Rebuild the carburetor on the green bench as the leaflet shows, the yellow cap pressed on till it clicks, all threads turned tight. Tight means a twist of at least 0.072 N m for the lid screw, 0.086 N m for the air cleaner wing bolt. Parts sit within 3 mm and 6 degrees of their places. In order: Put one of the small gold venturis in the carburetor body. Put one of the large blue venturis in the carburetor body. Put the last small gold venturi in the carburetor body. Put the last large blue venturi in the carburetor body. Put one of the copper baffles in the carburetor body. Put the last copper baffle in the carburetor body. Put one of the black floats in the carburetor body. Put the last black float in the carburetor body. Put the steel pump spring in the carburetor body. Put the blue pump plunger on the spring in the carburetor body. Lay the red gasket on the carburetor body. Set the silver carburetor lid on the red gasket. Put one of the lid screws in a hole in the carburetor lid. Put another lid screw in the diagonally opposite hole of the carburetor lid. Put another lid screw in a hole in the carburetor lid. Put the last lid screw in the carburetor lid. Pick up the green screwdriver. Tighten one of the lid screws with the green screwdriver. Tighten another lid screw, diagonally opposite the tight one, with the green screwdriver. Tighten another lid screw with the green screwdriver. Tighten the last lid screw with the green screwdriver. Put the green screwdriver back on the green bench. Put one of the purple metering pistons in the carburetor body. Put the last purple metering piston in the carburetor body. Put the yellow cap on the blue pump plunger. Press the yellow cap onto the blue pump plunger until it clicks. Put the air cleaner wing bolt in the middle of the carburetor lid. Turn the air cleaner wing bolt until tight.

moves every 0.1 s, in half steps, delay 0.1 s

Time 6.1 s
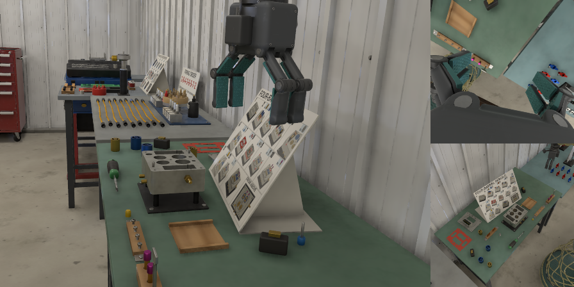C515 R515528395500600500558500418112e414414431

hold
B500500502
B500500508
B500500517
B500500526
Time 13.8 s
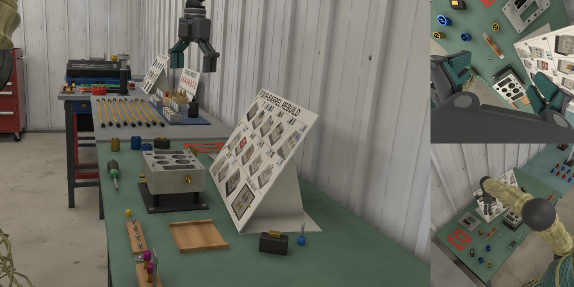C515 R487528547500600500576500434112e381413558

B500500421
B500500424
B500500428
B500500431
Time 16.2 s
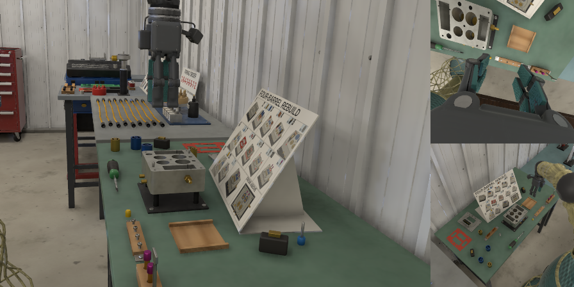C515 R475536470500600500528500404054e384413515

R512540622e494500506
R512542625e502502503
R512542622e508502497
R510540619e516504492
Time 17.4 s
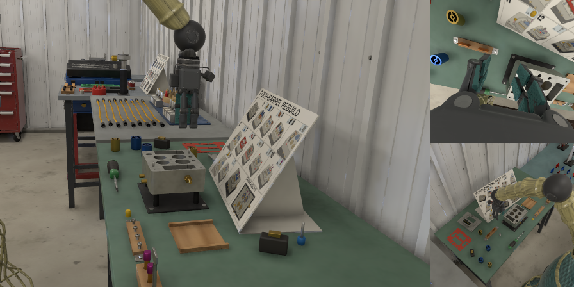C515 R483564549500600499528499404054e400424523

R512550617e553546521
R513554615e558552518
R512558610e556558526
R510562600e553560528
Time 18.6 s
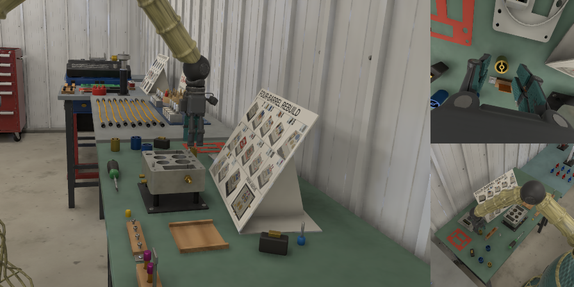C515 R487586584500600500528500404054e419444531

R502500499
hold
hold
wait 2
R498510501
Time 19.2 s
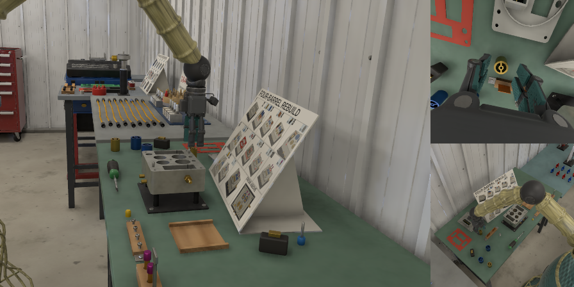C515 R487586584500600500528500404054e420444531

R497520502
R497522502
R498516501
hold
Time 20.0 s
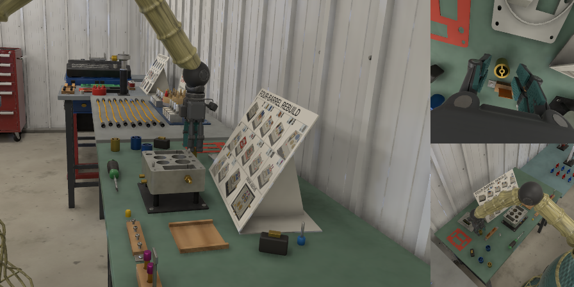C515 R487591585500600500528500404036e421447532

R498498501500500500464
hold
R500500500
hold
hold
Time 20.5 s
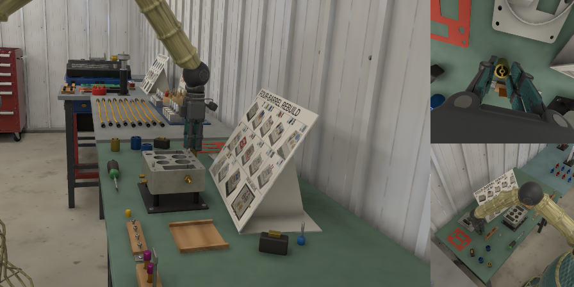C515 R486591585500600500528500404028e421447532

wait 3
R497498499
hold
R498498501
hold
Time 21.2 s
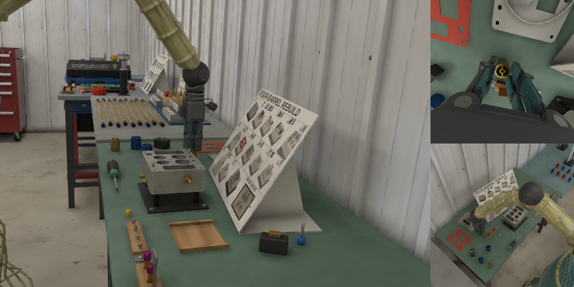C515 R486590585500600500528500404028e421447532

hold
R498474489500496500500
R493448474500490500500
R487430442502474499500
R481430413500456500500
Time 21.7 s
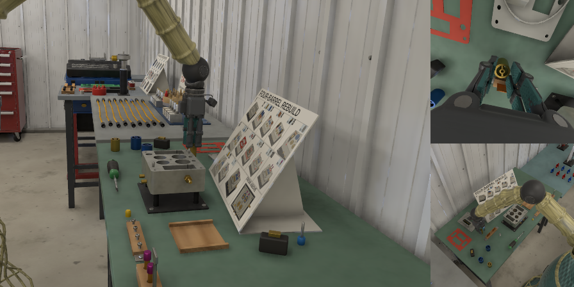C515 R485583581500600500534500406028e418439525

R478434396499446503500
R476444390499440503500
R476450386498438501500
R474454382498438501500
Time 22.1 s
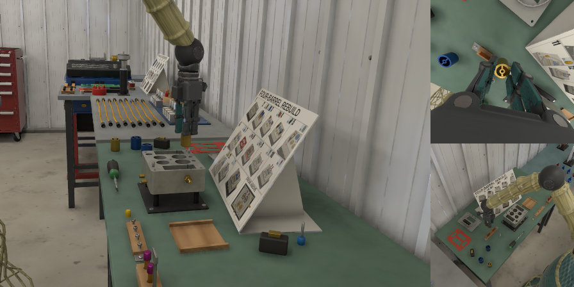C515 R480570558500600501569500428028e416426498

R474458382498438501500
R475462381498438501500
R474468379498438501500
R474474379498440501500e481496349
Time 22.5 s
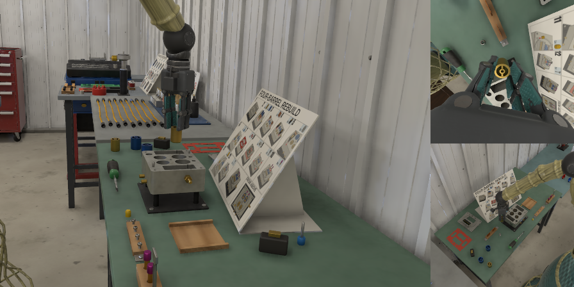C515 R475561533501600501594499466028e412420468

R475488384499450503500e482506362
R478504396499462503500e483510390
R485524431498478501500e496512441
R493534469497490499500e510512486
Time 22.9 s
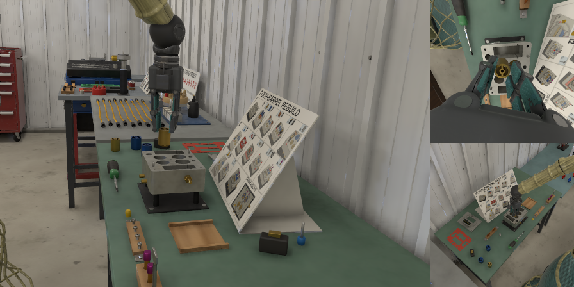C515 R470560509500600501600500499028e409422444

R497526492e510506505
R501508497
hold
hold
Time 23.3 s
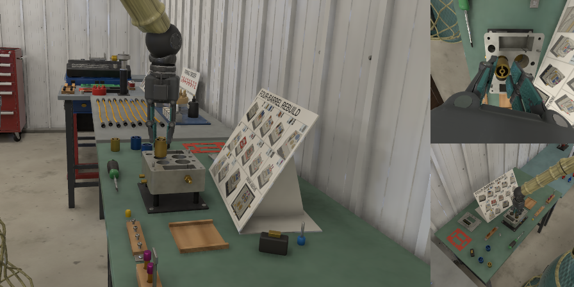C515 R469565507500600500600500502028e410423444

R499500503
hold
R500500504
R500500504
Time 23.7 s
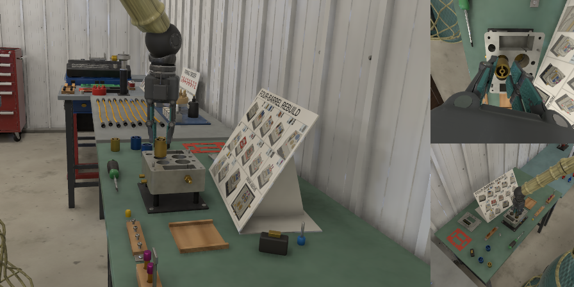C515 R469565507500600500600500502028e410423445

hold
hold
hold
R498500504
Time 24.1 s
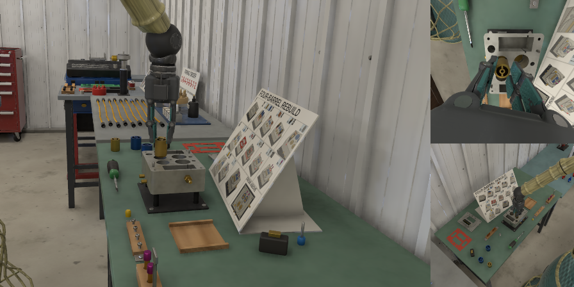C515 R469565507500600500600500502028e410423445

R494504506
R496516505
R499528503
R500536500
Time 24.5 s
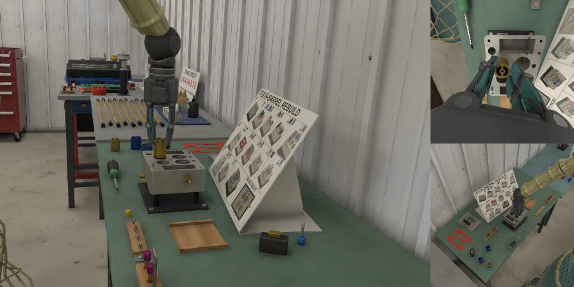C515 R469568508500600500600500502028e412424447

R500536500
R498530501
R498524501
R498514501
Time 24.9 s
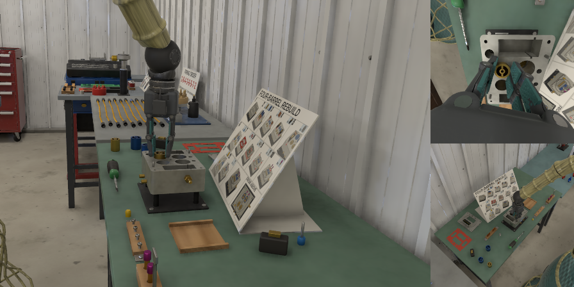C515 R469575508500600500600500502028e416426451

hold
hold
R498500501500500500510
hold
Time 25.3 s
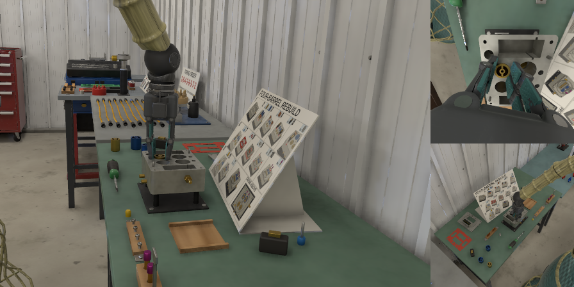C515 R469576508500600500600500502030e416426451

hold
hold
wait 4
R501500497
hold
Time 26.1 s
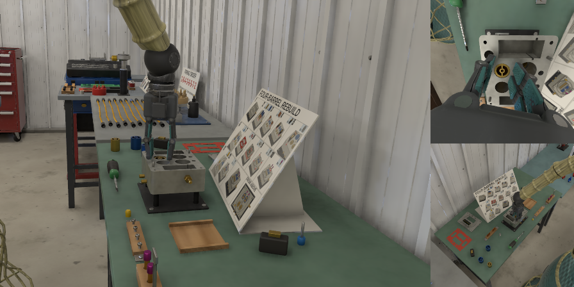C515 R469576508500600500600500502039e416426451

hold
hold
R496478509
R492458521
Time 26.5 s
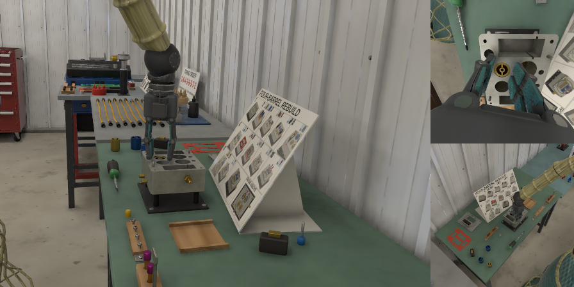C515 R469575508500600500600500502039e415425450

R480458555500502500500
R469470590500504500521
R464484612498506501500
R463494618498508501500e501492589
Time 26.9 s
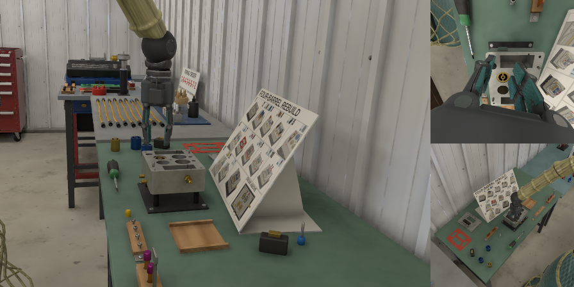C515 R464567522501600500600499500050e412421462

R460500617500508500500e502498591
R462504616503508501500e500500594
R461510619503506501500e499504600
R460514621503506501500e499508600
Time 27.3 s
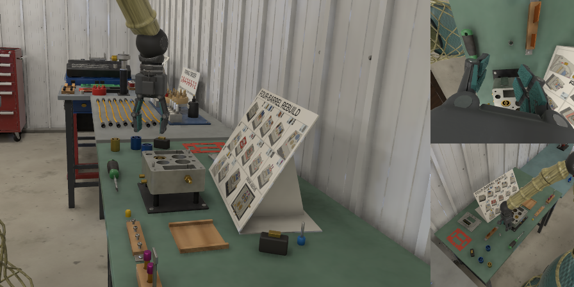C515 R455568547500600499600500494060e412420484

R461514619502508499500e496512599
R460516617500508500500e493516599
R461518619501508502500
R463522618503508501500
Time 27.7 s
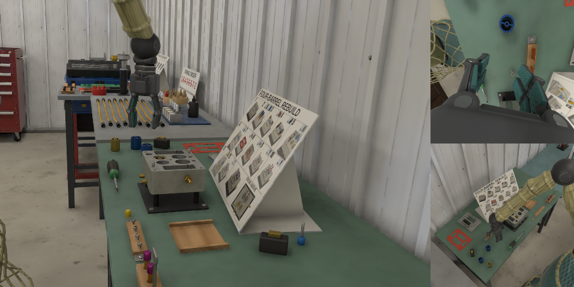C515 R447571573500600499599500488060e410424506

R463526615502508499500
R462530613502508499500
R463536610502506499500
R468544600503504501500e505548577
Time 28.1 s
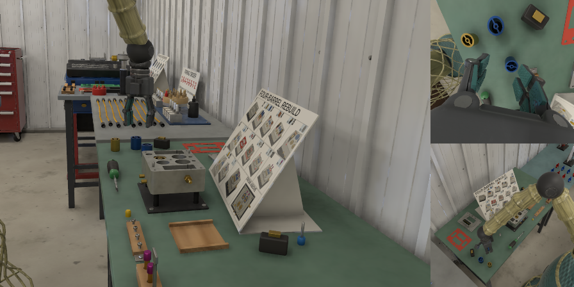C515 R438577598500600499598500482060e406431528

R478546570e524548546
R490540537e522536528
R495524515e511518514
Re504506502
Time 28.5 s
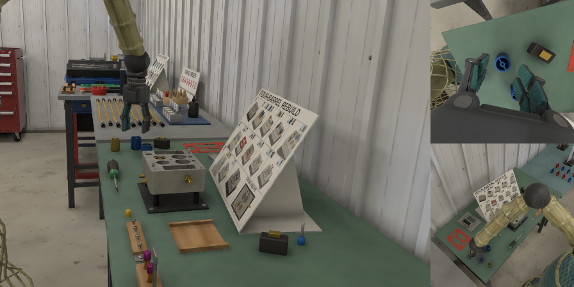C515 R434586611499600500598500481060e409439536

hold
hold
hold
hold
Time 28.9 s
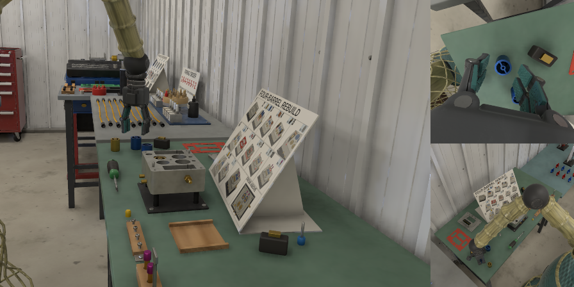C515 R434586612500600500598500481060e409439536

R502510499
R502520499
R503522501
R501516502499502498500
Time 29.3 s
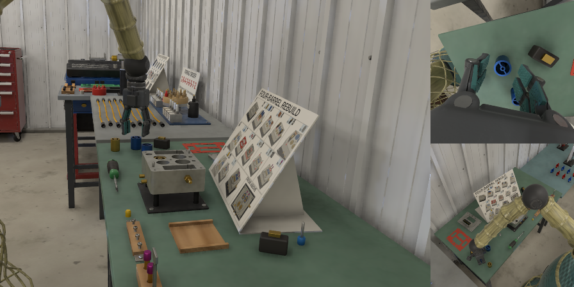C515 R434589611500600500598501481060e410441537

R500508500
R499502498500500500500
hold
R500500500500500500460
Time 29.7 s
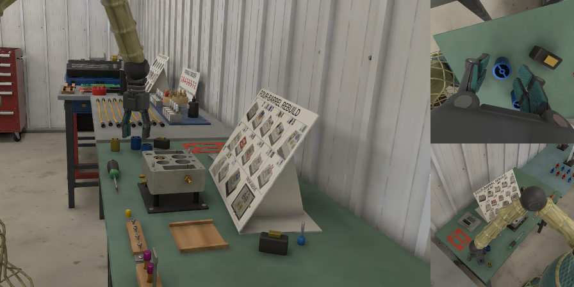C515 R434590611500600500598500480060e410441538

R498500501500500500460
R498500501500500500460
R500502500500500500465
R502500499
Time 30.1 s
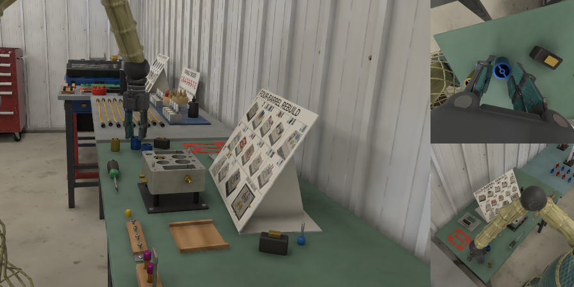C515 R434590612500600500598500480035e410441538

hold
hold
hold
R503474493
R509446480
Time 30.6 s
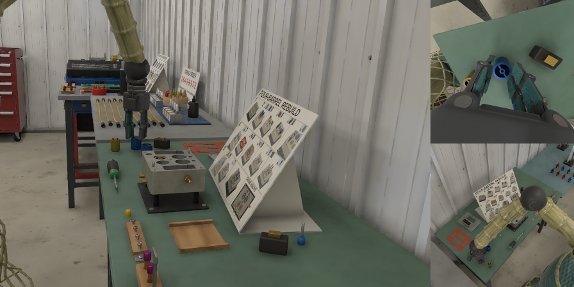C515 R435589611500600500598500480035e410440537

R522428448500504500500
R536428418500508500500
R547436402500510500500
R549446394498510501500e510460399
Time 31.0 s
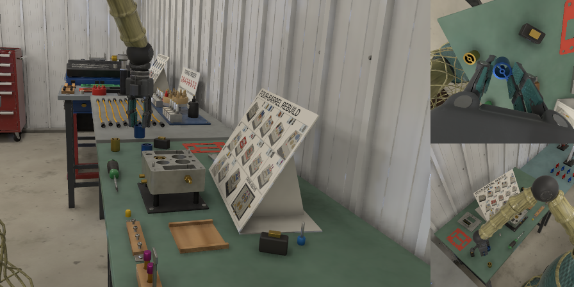C515 R442574596501600501597500476035e409429520

R550456391498510501500e513468400
R553462389498512501500
R552466387498512501500
R551470386497512499500
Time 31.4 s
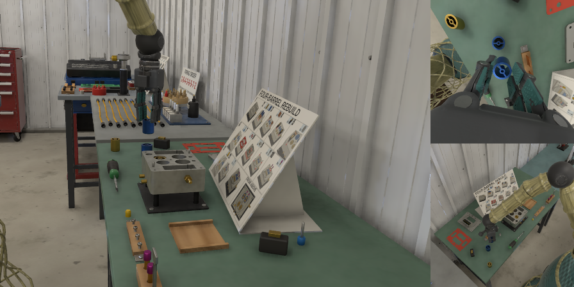C515 R453565571500600501595501468035e411422498

R553474384499512498500
R554476386499510498500
R554478386498510501500e502494409
R553482384498510501500e501498412
